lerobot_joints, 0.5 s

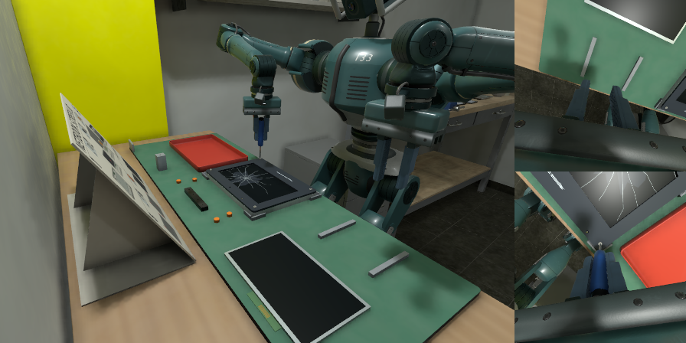R joints 111 37 -109 126 -80 76 -161, 340 -111 109, 0 0 -100, 91 -41 1, 17. L joints 131 74 -121 108 -77 95 -139, 397 379 181, 0 0 -100, 15 -99 0, 30. Torso joints 384. Base. Camera 834 639 392, -49 -77 -41, -84 53 2
{"right_j1.pos": 111.1, "right_j2.pos": 36.7, "right_j3.pos": -108.7, "right_j4.pos": 125.8, "right_j5.pos": -79.6, "right_j6.pos": 75.9, "right_j7.pos": -160.6, "right_grip.pos": 16, "left_j1.pos": 130.7, "left_j2.pos": 73.6, "left_j3.pos": -120.7, "left_j4.pos": 108.4, "left_j5.pos": -77.1, "left_j6.pos": 95.0, "left_j7.pos": -139.3, "left_grip.pos": 27, "t1.pos": 384.1, "forward.pos": 0.0, "left.pos": 0.0, "turn_left.pos": 0.0}

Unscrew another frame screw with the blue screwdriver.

{"right_j1.pos": 112.5, "right_j2.pos": 36.8, "right_j3.pos": -108.8, "right_j4.pos": 125.5, "right_j5.pos": -78.0, "right_j6.pos": 75.8, "right_j7.pos": -145.5, "right_grip.pos": 0, "left_j1.pos": 130.7, "left_j2.pos": 73.6, "left_j3.pos": -120.7, "left_j4.pos": 108.3, "left_j5.pos": -77.0, "left_j6.pos": 95.0, "left_j7.pos": -139.3, "left_grip.pos": 27, "t1.pos": 383.5, "forward.pos": -0.1, "left.pos": 0.0, "turn_left.pos": 0.0}
